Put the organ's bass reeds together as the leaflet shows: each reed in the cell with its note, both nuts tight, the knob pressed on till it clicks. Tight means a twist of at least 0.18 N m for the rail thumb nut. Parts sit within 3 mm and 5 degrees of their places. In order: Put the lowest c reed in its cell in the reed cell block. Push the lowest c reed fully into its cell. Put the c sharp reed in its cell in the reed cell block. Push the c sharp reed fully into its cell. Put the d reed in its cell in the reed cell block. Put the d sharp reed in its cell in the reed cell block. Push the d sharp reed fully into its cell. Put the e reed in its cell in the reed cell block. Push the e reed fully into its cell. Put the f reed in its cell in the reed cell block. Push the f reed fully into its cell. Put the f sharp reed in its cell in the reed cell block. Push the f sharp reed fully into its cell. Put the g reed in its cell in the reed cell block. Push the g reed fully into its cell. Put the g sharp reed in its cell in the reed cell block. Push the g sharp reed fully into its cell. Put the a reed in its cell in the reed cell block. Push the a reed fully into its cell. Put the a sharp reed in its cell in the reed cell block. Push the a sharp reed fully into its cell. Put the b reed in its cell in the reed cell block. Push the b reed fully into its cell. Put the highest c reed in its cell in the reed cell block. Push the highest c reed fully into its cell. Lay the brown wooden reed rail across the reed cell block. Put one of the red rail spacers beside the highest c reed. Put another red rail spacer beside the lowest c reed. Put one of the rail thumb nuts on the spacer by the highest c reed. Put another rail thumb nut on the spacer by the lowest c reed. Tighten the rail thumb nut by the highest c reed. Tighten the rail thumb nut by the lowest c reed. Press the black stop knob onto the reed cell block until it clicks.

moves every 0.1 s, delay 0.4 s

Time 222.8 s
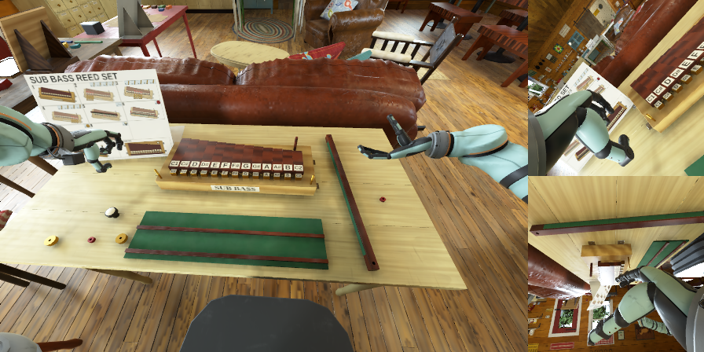C552 R576582351435477572435566462080t513490603i520589604m505590605e631568255 L408586329500600508496508400028t513488590i513433591m506463563e375520239

R474511516468510529500e489508515
R470521510464507526500e489507515
R466530503461505524500e488506515
R462536496459502520500e488505515
R461538488457500515500e488503515
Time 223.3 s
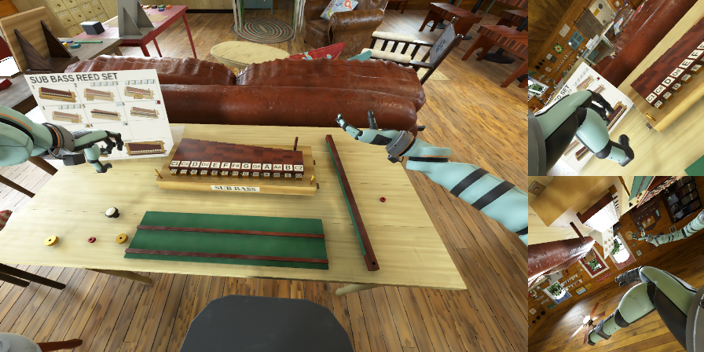C552 R564579364475485596404490473080t513490603i520589604m505590605e626574261 L408586329500600508496508400028t513488590i513433591m506463563e375520239

R466538483457499509500e489502514
R476534480459497503500e491500512
R491525482464496497500e493499510
R505514485470495493500e494499508
R516505489476494491500e495500505
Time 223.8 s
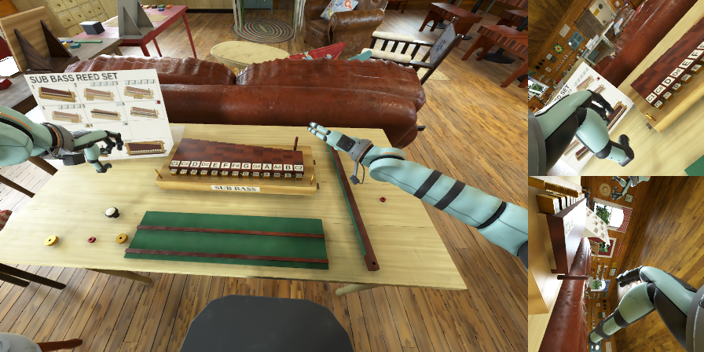C552 R546599365478549585417445510080t513490603i520589604m505590605e620578269 L409586329500600508496508400028t513488590i513433591m506463563e376520239

R523500490481493492500e496501504
R526496489485491493500e497501503
R526493488487490493500e497501503
R525490488489490495500e497500503
R523490487491489496500e497501503
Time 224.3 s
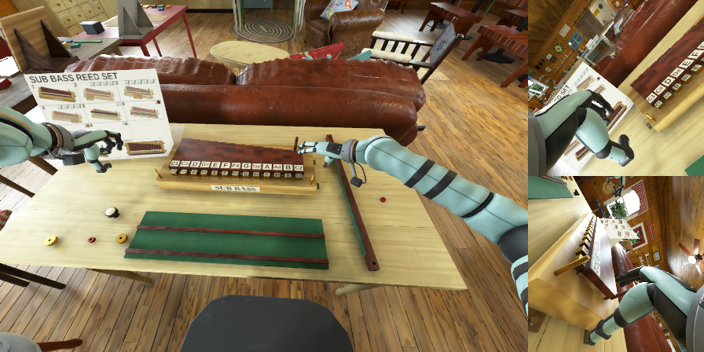C552 R543613355479590538413465535080t513490603i520589604m505590605e616579273 L409586329500600508496508400028t513488590i513433591m506463563e376520239

R522490486493489497500e497501503
R521490487494489498500e498500502
R520490489495489499500e498500503
R518491490497490499500e498501503
R516492491498492499500e498500502
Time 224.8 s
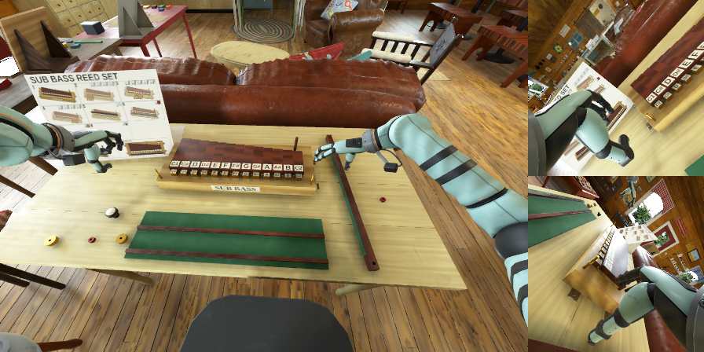C552 R555611348484598514405481526080t513490603i520589604m505590605e615580273 L408586329500600508496508400028t513488590i513433591m506463563e376520239

R514493492499493499500e498500502
R511495493499494500500e498500502
R509496495500495500500e498500502
R506496497500496500500e498499502
R503497498e498500502
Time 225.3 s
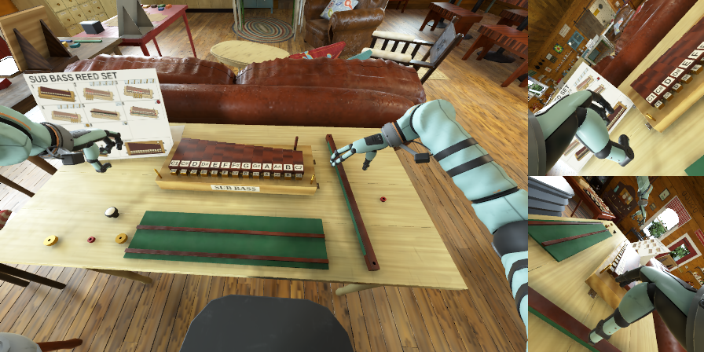C552 R566606341485599501401485506080t513490603i520589604m505590605e615580273 L408586328500600508496508400028t513488590i513433591m506463563e376519239

hold
hold
hold
hold
R501499498
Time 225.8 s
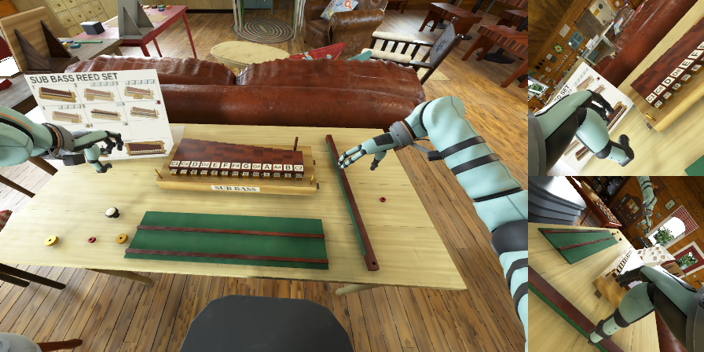C552 R570604339484599500401484498080t513490603i520589604m505590605e615580274 L408586329500600508496508400028t513488590i513433591m506463563e375520239

R502499499
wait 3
R500513498t500505501i500492501m500494500
R500526498t500511501i500486501m500489500
R500527499t500512501i500486501m500488500
R500523499t500513500i500489500m500488500
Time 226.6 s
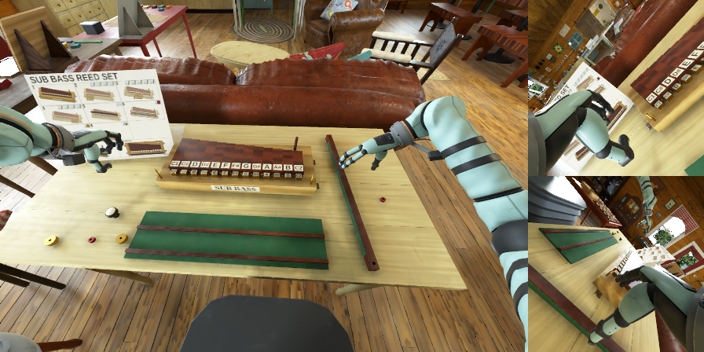C552 R571605339485599500401485498080t513490603i520589604m505590605e615580274 L408586329500600508496508400028t513488590i513433591m506463563e375520239

R501515499t500511500i500489500m500488500
R500507499t500511500i500496500m500489500
Rt500505500i500496500m500495500
Rt500504500i500498500m500496500
Rt500507499i500495499m500496499
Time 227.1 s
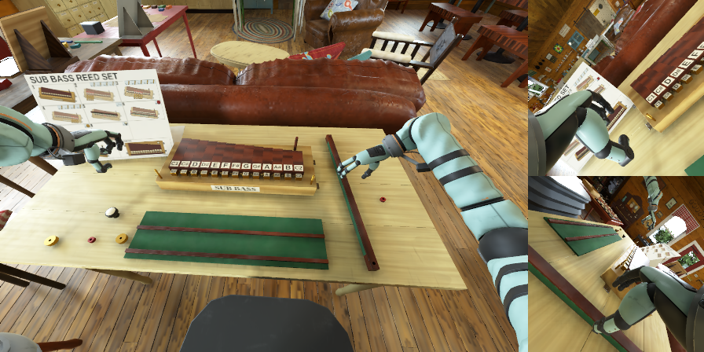C552 R571616339485599499401485498060t513502605i520574606m505577605e612586272 L408586329500600508496508400028t513488590i513433591m506463563e375520239

Rt500501500i500499500m500498500
R501500499t500504500i500497500m500497500
R500508498t500501500
R500517498t500502500i500499500m500499500
R500521499t500507499i500497499m500497499
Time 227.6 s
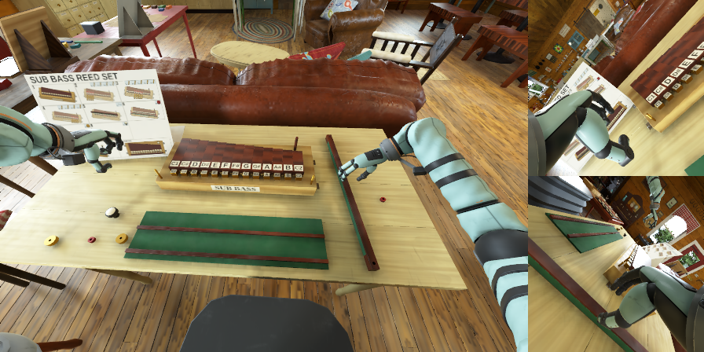C552 R571618339485599500401485498040t513513604i520566605m505566605e612587272 L408586329500600508496508400028t513488590i513433591m506463563e376520239

R500520499t500501500i500499500m500499500
R500511499500500499500t500499500
R500502499
hold
Rt500502500i500497500m500498500
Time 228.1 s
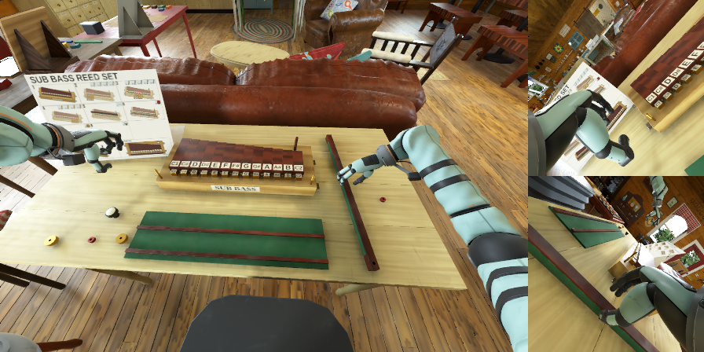C552 R571625339485599499401485498033t513517604i520563605m505563605e610590271 L408586329500600508496508400028t513488590i513433591m506463563e375520239

Rt500504500i500495500m500495500
Ri500495500
Rt500504500i500495500m500495500
Rt500503500i500495500m500495500
Rt500503500i500495500m500495500
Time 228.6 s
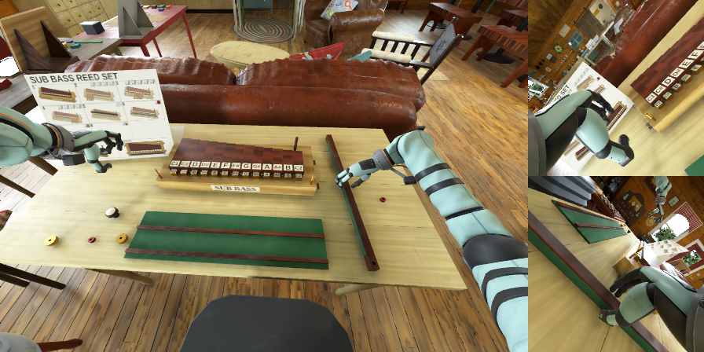C552 R571628339485599499401485498031t513517604i520561605m505561605e609591271 L408586329500600508496508400028t513488590i513433591m506463563e376520239

Rt500504500i500494500m500495500
Rt500504500i500494500m500495500
Rt500501500i500499500m500499500
Rt500504499i500498499m500498499
Rt501509498i499496498m500497498
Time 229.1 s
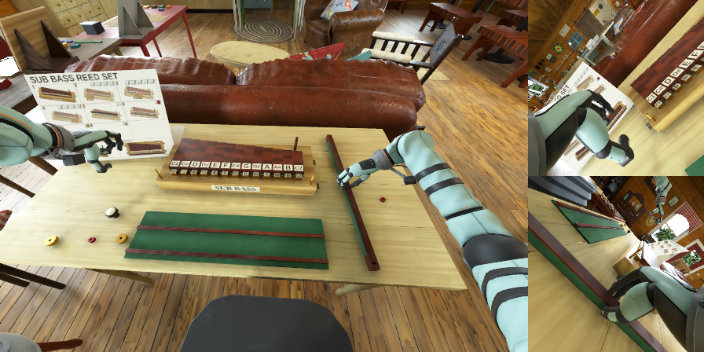C552 R571628339485599499401485498019t513522604i520554606m505554605e609591271 L408586329500600508496508400028t513488590i513433591m506463563e376520239

Rt501511497i499494498m500495498
hold
Rt501511497i499493498m500494498
hold
hold
R500489499
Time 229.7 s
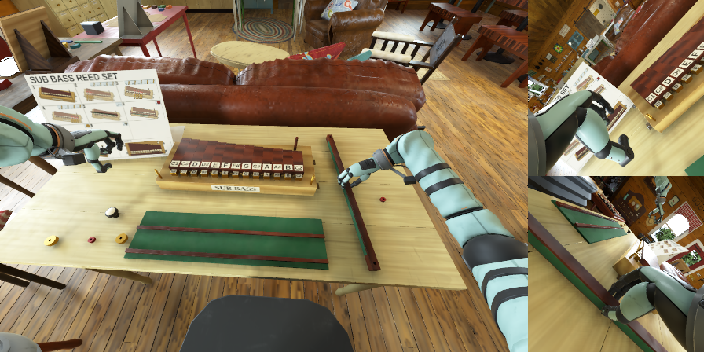C552 R571628339485599499401485498016t513523604i520552605m505552605e609591271 L408586329500600508496508400028t513488590i513433591m506463563e376520239

R500478499
R500465499
R501455499
R500449499
R497448498500501501500
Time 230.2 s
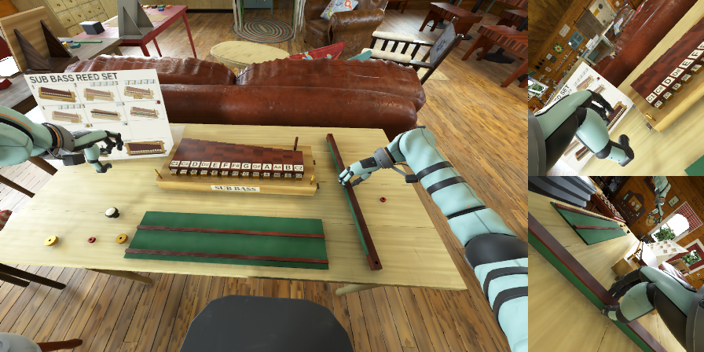C552 R571627339486599499401486498015t513524604i520552605m506552605e610590271 L408586329500600508496508400028t513488590i513433591m506463563e376520239

R488456498500506501500
R478467499500511500500
R471481499500514500500
R468493498500516500500e495510500
R468498498500517501500
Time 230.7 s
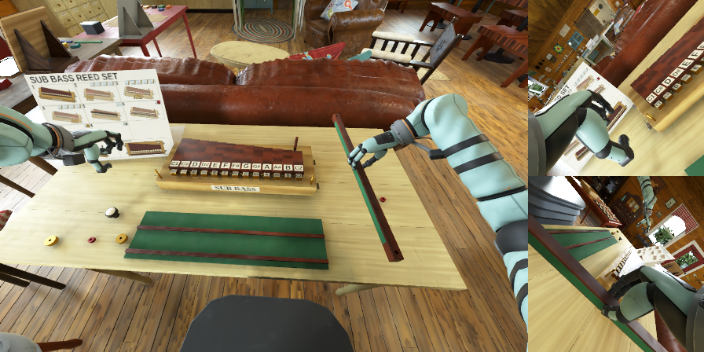C552 R570601339485599500401485500015t513523604i520551605m506552605e615579273 L408586329500600508496508400028t513488590i513433591m506463563e375520239

R468499498500517501500
R468499498500516500500
R468499498500516500500
R467499499500517500500
R467499499500517500500
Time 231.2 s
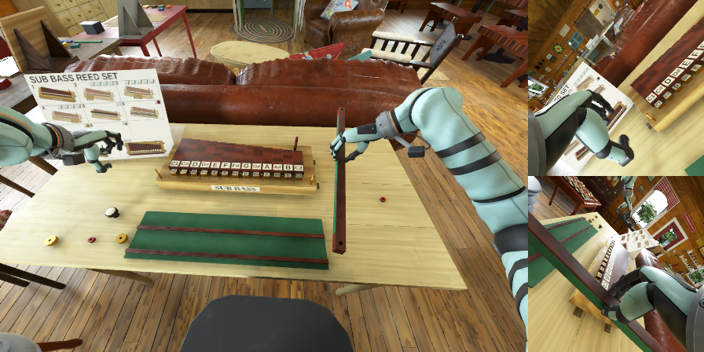C552 R553594339487599504405486528015t513523604i520551605m506552605e615579273 L408586329500600508496508400028t513488590i513433591m506463563e376520239

R467498498500517500500
R468498498500517500500e481505514
R468499498500516500500
R468498498501516500500
R468498498501517500500
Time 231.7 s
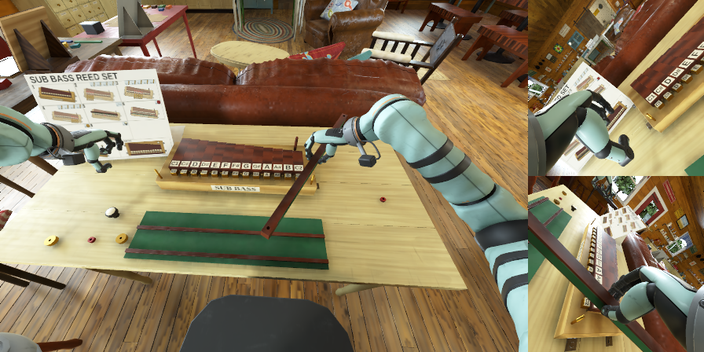C552 R535595338489599507419487557015t513523604i520551605m506552605e611581277 L408586329500600508496508400028t513488590i513433591m506463563e376520239

R468498498500517500500
R468498498500516500500
R468498498500516500500
R468498498500517500500
R468498499500517500500 L500498499
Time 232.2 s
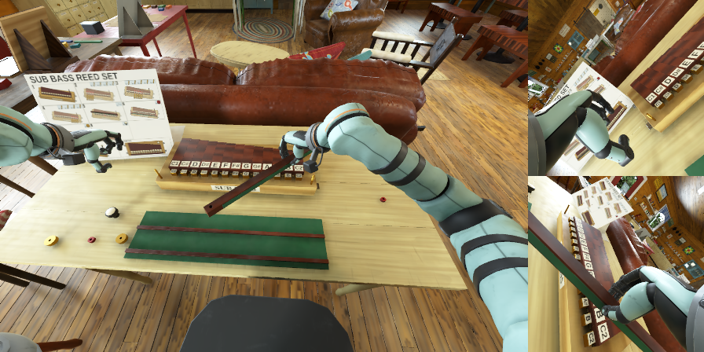C552 R517595338492599510441488580015t513523604i520551605m506552605e599582286 L409586329500600508496508400028t513488590i513433591m506463563e376520239

R468498498500516500500e457500510 L496501503499500500500
R468498498500516500500 L494504508498500500500
R468498498500517500500 L502504511498500500500
R469499498500516500500e458489506 L512503513
R471500498500515500500e464482506 L517502513
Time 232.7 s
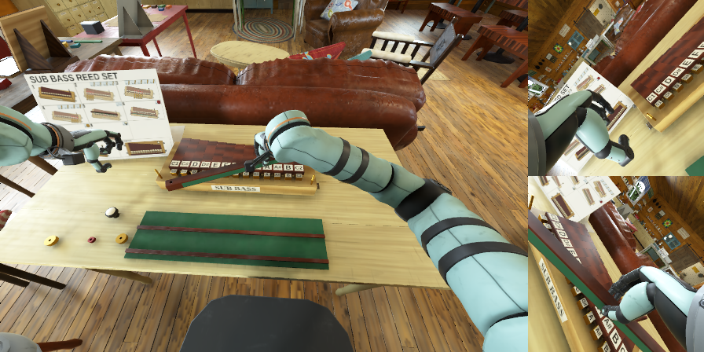C552 R501595338496599511466489593015t513523604i520551605m506552605e579580295 L408586329500600508496508400028t513488590i513433591m506463563e376520239

R476501498500513500500e467486503 L519501511
R485506498500508500500 L517500509
R493512498501504500500 L514500507
R499511498 L510500505
R501506499500500501500 L506499502
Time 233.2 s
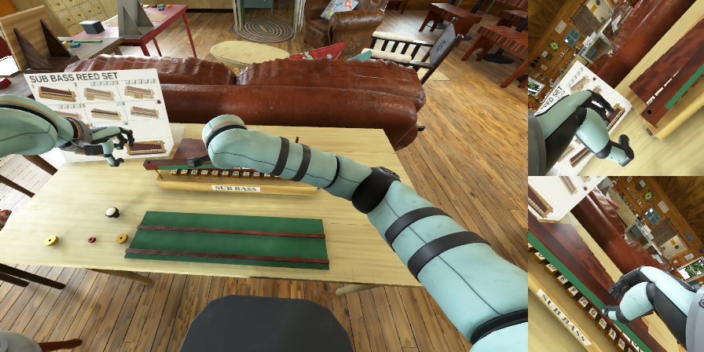C552 R482595337500599511498489599015t513523604i520551605m506552605e556576298 L412589336501600505496505400028t513488590i513433591m506463563e373532246

hold
L501498499
R501498498i499495499m499495498
hold
hold
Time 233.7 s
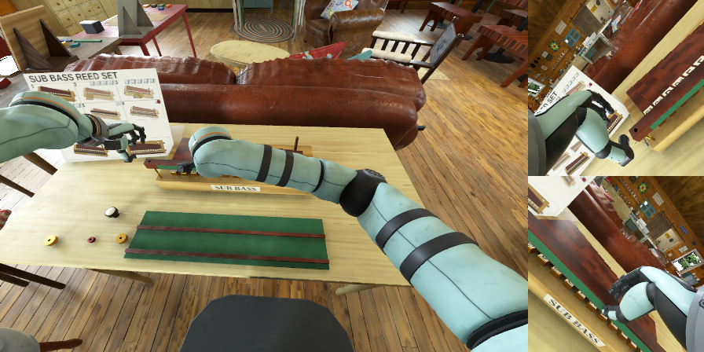C552 R478601337501599511504489599015t513523604i520551605m506552605e550576297 L417590339500600505496505400028t513488590i513433591m506463563e373541253

hold
R502497499 L502498499
L503498499
hold
hold
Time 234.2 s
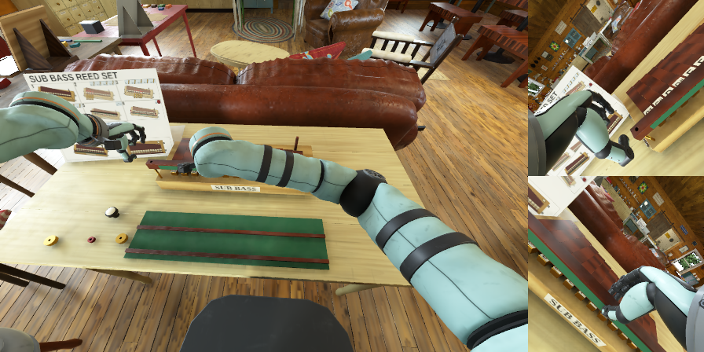C552 R479601337501599511504489599015t513523604i520552606m505552605e550576297 L417590339501600505496505400028t513488590i513433591m506463563e373541253

hold
L502509500
L502520501
L502526502
L502528501t500498500i500503500
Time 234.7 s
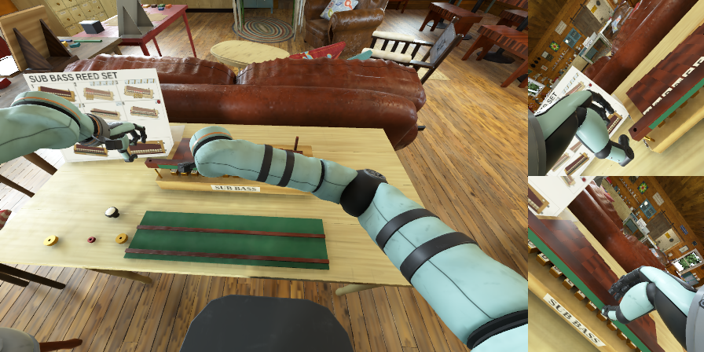C552 R479601337501599511504489599015t513523604i520552606m505552605e550576297 L418590339501600505496505400028t513488590i513433591m506463563e373541253

L502525500t500499500i500502500
L501519499t500496500i500504499m500500498
L501510498t500498500i500501500m499500500
Li500502500m500500499
Li500500501m500500501
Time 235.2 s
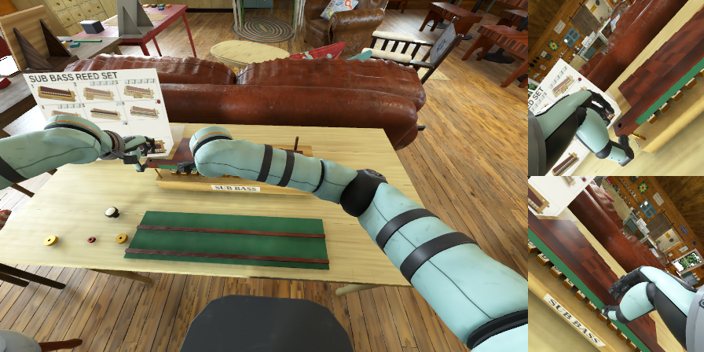C552 R479601337501599511504489599015t513523604i520552606m505552605e550576297 L418602341501600505496505400026t513488590i513434591m506463563e373548255

L501498499i500502500
Lt500497500i500504499m500500499
Lt501496500i501505500m499500500
Li501505500m500500501
Lt501497500i501504501m500500501
Lt500497500i500505500
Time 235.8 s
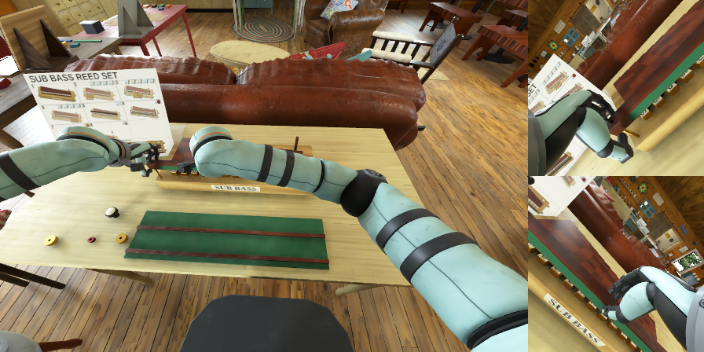C552 R479601337501599511504489599015t513523604i520552606m505552605e550576297 L418607341501600505496505400022t513485590i514437591m505463562e373552256

Lt500497500i500505500
Lt500497500i500505500
Lt501497500i501505500
L501498499t501497500i501505500
Lt500500499i500501499
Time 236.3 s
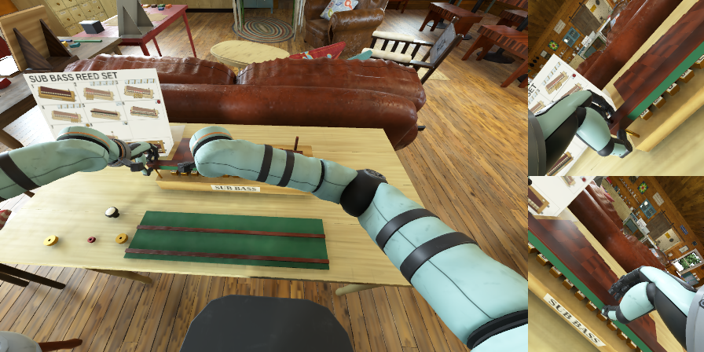C552 R479601337501599511504489599015t513523604i520552606m505552605e550576297 L418607341501600505496505400014t514480590i515444592m505463563e373552256

Lt500498499i500503498m500500498
Lt500495498i501505497m500500497
hold
R501499498 L501498498t500494498i501507498m500500497
R500503497500499502500 L500499495i501507497m500500497
R499506495500498503500 L498501492
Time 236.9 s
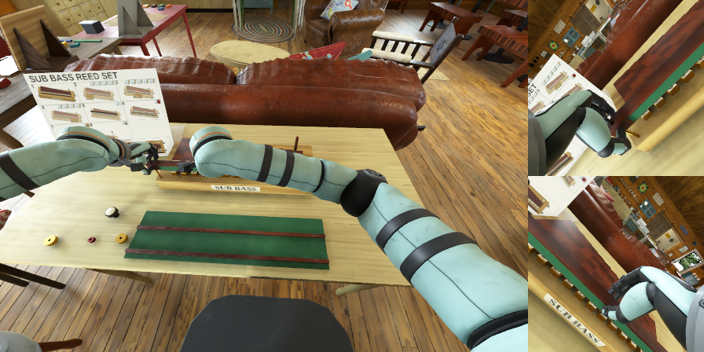C552 R479601337501599511504489599015t513523604i520552606m505552605e550576297 L418607341501600505496505400009t514478590i515448591m505463562e373552256

R500506496 L499503493m500500497
R501505498 L500504496
R502502499 L502502499
R502500500 L502500500m500500498
R500499501 L500500501
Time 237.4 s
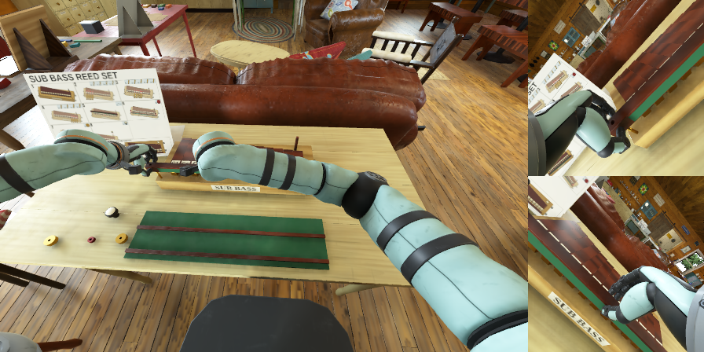C552 R478603336498599511503489599015t513523604i520552606m505552605e551578297 L418608339500600505496505400008t514476591i515448592m505463557e372551254

R498499501 L498500501
R500500501 L500500501m500499498
R503500500 L503500501
R501499501 L501500501
R499499501 L499500501
